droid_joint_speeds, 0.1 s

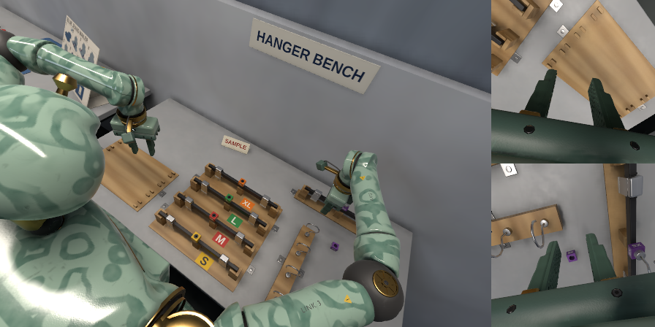R joints 104 46 -93 69 -123 110 -102, 600 -361 145, 0 -1 -100, 100 -1 0, 32. L joints 132 52 -109 131 140 -100 136, 373 201 211, 0 0 -100, -50 87 0, 40. Torso joints 267. Base. Camera 109 -259 751, 59 26 -76, 54 -83 14

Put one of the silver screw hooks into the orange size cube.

[0.00, -0.01, 0.00, -0.03, 0.00, 0.00, -0.02, 0.71, -0.01, -0.01, 0.00, -0.02, 0.00, 0.00, -0.01, 0.63, 0.000, -0.190, -0.002, 0.02]
